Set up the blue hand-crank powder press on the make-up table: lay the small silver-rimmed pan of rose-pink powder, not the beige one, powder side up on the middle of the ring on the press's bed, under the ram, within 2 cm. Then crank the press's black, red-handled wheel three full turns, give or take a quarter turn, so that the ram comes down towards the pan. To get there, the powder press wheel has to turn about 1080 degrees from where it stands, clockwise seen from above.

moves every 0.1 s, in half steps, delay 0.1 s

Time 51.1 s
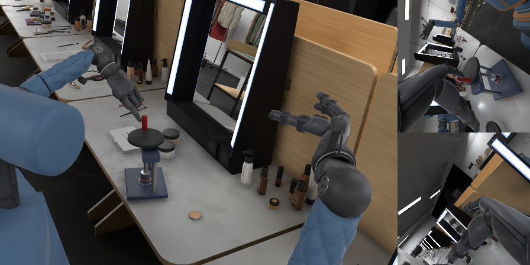C528 R552579424445496583583497555096t517487622i529606623m506607625r482607621e531654350 L459651563546587515449512585072t517513622i529392623m506456575r487460567e378632523

L567496489i500503501
L561498469
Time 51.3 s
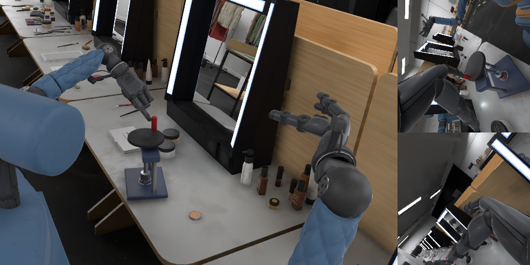C528 R552579424445496583583497555096t517487622i529606623m506607625r482607621e531654350 L467650564546587515449512585071t517513622i529395623m506456575r487460567e387631524

L547496449
L532494435
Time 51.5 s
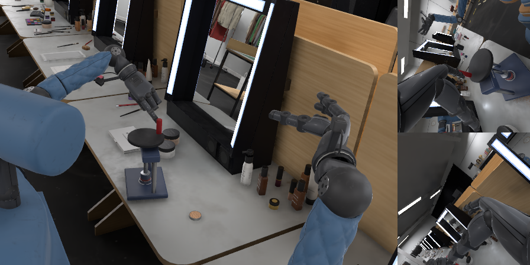C528 R552579424445496583583497555096t517487622i529606623m506607625r482607621e531654350 L473651560546587516449512585071t517513622i529396624m506456575r487460567e390631525

L509496431
L490496431
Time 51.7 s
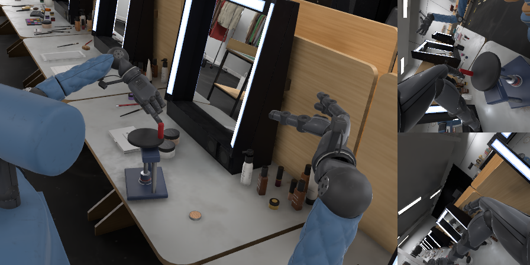C528 R552579424445496583583497555096t517487622i529606623m506607625r482607621e531654350 L476650553546587516448511585070t517513622i529396624m506456575r487460567e388632525

L474496445i500498499
L471496462
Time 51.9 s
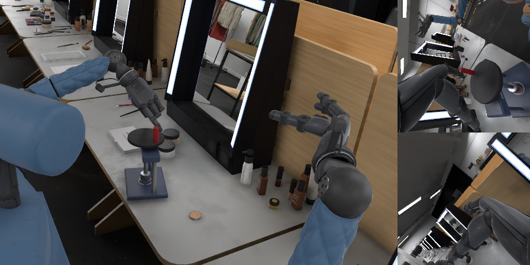C528 R552579424445496583583497555096t517487622i529606623m506607625r482607621e531654350 L474650546546587516448511585070t517513622i529396624m506456575r487460567e382633524

L481496482i500498499
hold
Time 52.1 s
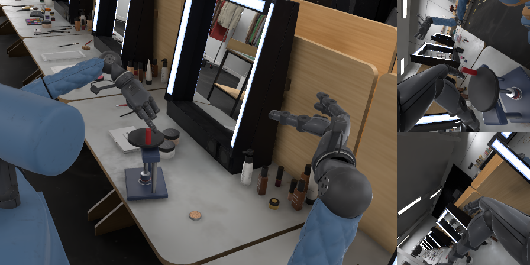C528 R552579423445496583583497555096t517487622i529606623m506607625r482607621e531654350 L471650543546587516448511585071t517513622i529395623m506456575r487460567e377634523

L498498496i500500501
hold
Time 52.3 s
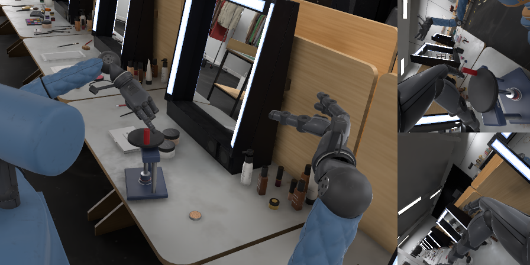C528 R552579423445496583583497555096t517487622i529606623m506607625r482607621e531654350 L471650543546587516448512585071t517513622i529394623m506456575r487460567e376634523

L499496497
L499496497
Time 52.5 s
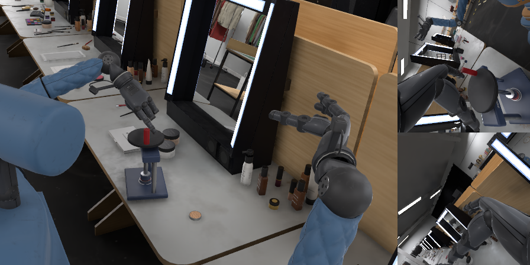C528 R552579424445496583583497555096t517487622i529606623m506607625r482607621e531654350 L471651543546587516448512585071t517513622i529394623m506456575r487460567e376634523

hold
hold
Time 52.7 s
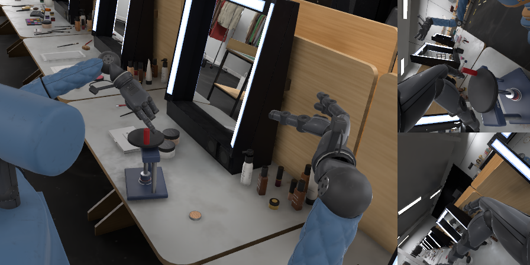C528 R552579424445496583583497555096t517487622i529606623m506607625r482607621e531654350 L471651543546587516448512585071t517513622i529395624m506456575r487460567e376634523

hold
hold
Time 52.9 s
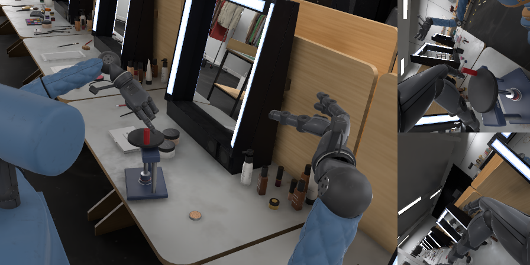C528 R552579424445496583583497555096t517487622i529606623m506607625r482607621e531654350 L471651543546587516448512585071t517513622i529395624m506456575r487460567e376634523

hold
hold
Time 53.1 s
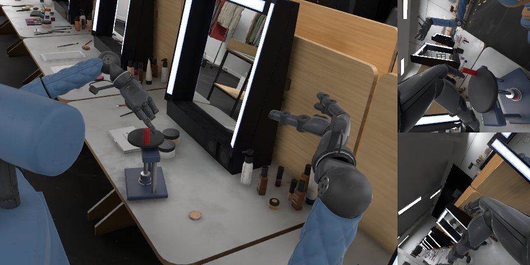C528 R552579424445496583583497555096t517487622i529606623m506607625r482607621e531654350 L471651543546587516448512585071t517513622i529395624m506456575r487460567e376634523

hold
hold
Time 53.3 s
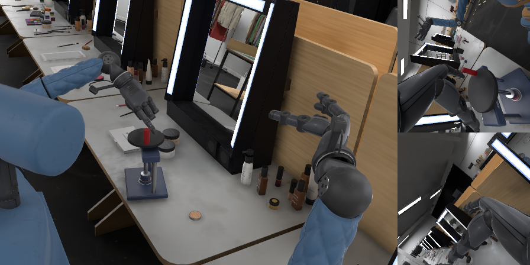C528 R552579424445496583583497555096t517487622i529606623m506607625r482607621e531654350 L471651543546587516448512585071t517513622i529395624m506456575r487460567e376634523

hold
hold
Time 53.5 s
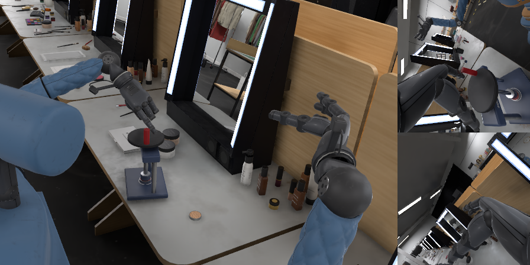C528 R552579424445496583583497555096t517487622i529606623m506607625r482607621e531654350 L471651543546587516448512585071t517513622i529395624m506456575r487460567e376634523

hold
hold
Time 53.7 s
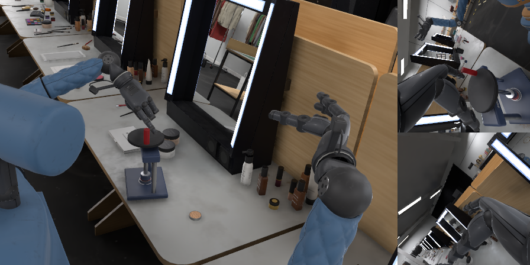C528 R552579424445496583583497555096t517487622i529606623m506607625r482607621e531654350 L471651543546587516448512585071t517513622i529395624m506456575r487460567e376634523

L504480500
L505462503
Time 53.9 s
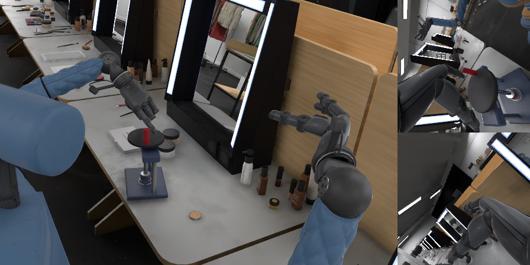C528 R552579424445496583583497555096t517487622i529606623m506607625r482607621e531654350 L471651543546587516448512585071t517513622i529395624m506456575r487460567e376634523

L492444498e517482503
L472438493e498480499
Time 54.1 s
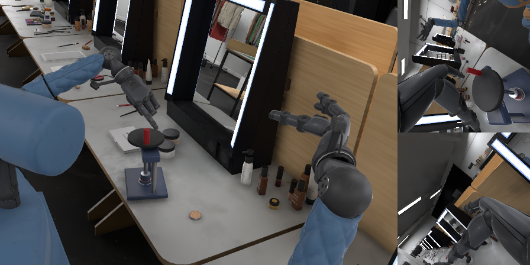C528 R552579424445496583583497555096t517487622i529606623m506607625r482607621e531654350 L472646544546587516448512585071t517513622i529395624m506456575r487460567e379633523

L446442484
L431454480
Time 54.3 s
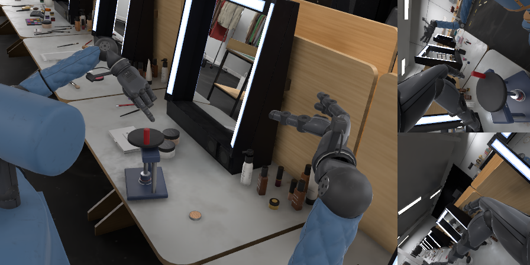C528 R552579424445496583583497555096t517487622i529606623m506607625r482607621e531654350 L469640543546587516448512585071t517513622i529395624m506456575r487460567e378631523

L430466481
L440474483
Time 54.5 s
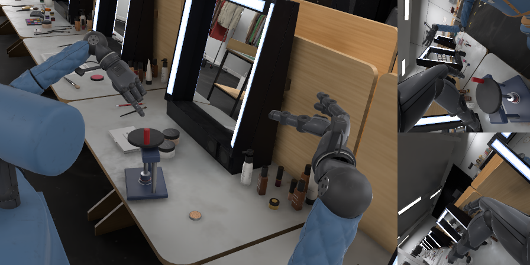C528 R552579423445496583583497555096t517487622i529606623m506607625r482607621e531654350 L460635541546587516448512585071t517513622i529395624m506456575r487460567e373630522

L459482487
L473488491
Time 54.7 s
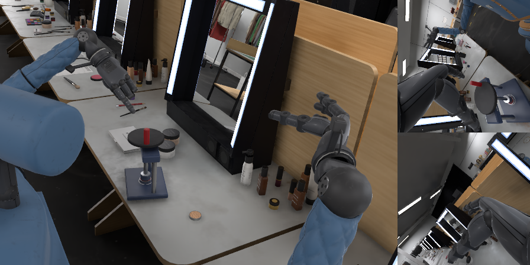C528 R552579423445496583583497555096t517487622i529606623m506607625r482607621e531654350 L454632539546587516448512585071t517513622i529395624m506456575r487460567e368631521

hold
L496496495
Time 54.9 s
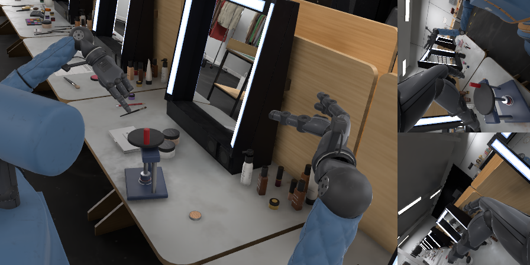C528 R552579424445496583583497555096t517487622i529606623m506607625r482607621e531654350 L451632539546587516448512585071t517513622i529395624m506456575r487460567e366631520

hold
hold
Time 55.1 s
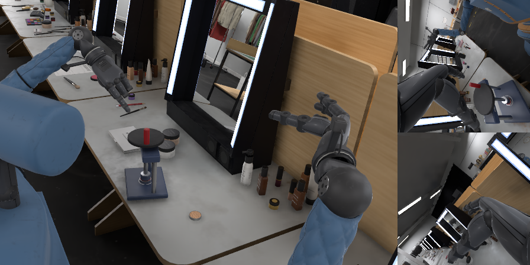C528 R552579424445496583583497555096t517487622i529606623m506607625r482607621e531654350 L451632539546587516448512585071t517513622i529395624m506456575r487460567e366631520

L499496497
hold
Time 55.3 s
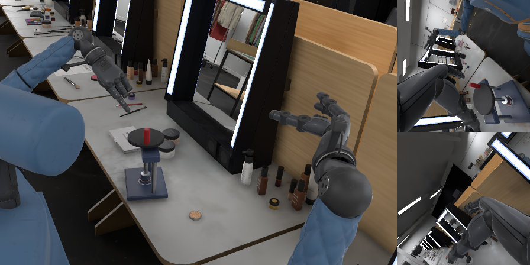C528 R552579424445496583583497555096t517487622i529606623m506607625r482607621e531654350 L451632539546587516448512585071t517513622i529395624m506456575r487460567e366631520

hold
hold
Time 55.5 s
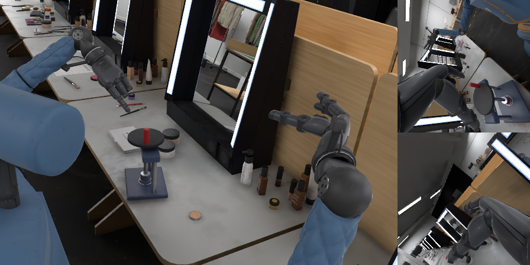C528 R552579424445496583583497555096t517487622i529606623m506607625r482607621e531654350 L451632539546587516448512585071t517513622i529395624m506456575r487460567e366631520

hold
hold
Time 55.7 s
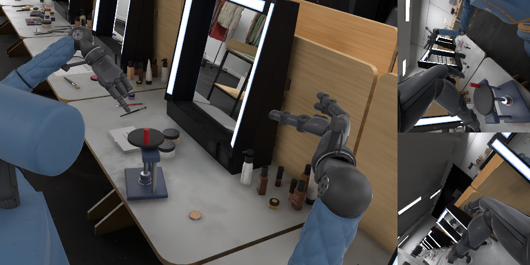C528 R552579424445496583583497555096t517487622i529606623m506607625r482607621e531654350 L451632539546587516448512585071t517513622i529395624m506456575r487460567e366631520

hold
hold
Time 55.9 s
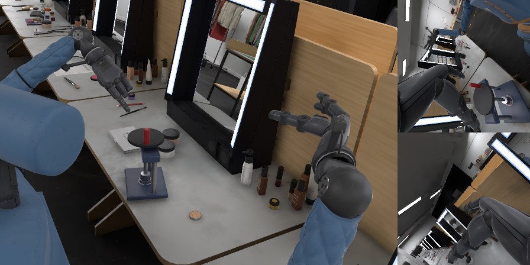C528 R552579424445496583583497555096t517487622i529606623m506607625r482607621e531654350 L451632539546587516448512585071t517513622i529395624m506456575r487460567e366631520

hold
hold
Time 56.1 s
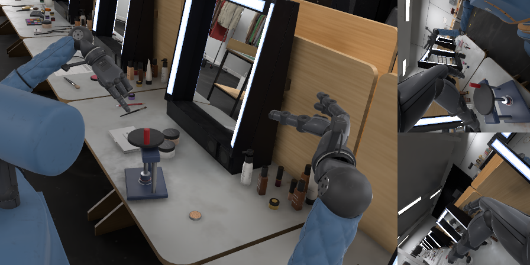C528 R552579424445496583583497555096t517487622i529606623m506607625r482607621e531654350 L451632539546587516448512585071t517513622i529395624m506456575r487460567e366631520

hold
hold
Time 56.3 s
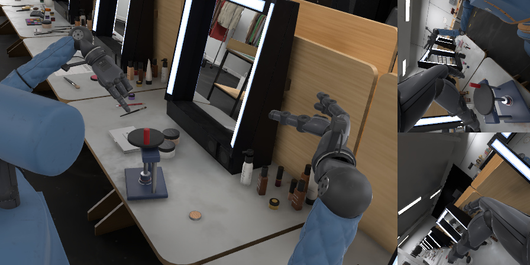C528 R552579424445496583583497555096t517487622i529606623m506607625r482607621e531654350 L451632539546587516448512585071t517513622i529395624m506456575r487460567e366631520

hold
hold
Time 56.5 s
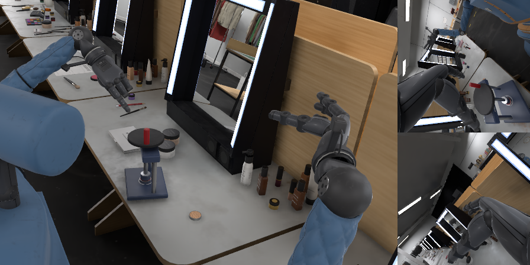C528 R552579424445496583583497555096t517487622i529606623m506607625r482607621e531654350 L451632539546587516448512585071t517513622i529395624m506456575r487460567e366631520

hold
hold
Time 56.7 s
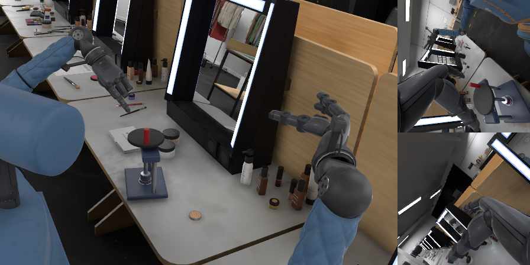C528 R552579424445496583583497555096t517487622i529606623m506607625r482607621e531654350 L451632539546587516448512585071t517513622i529395624m506456575r487460567e366631520

done
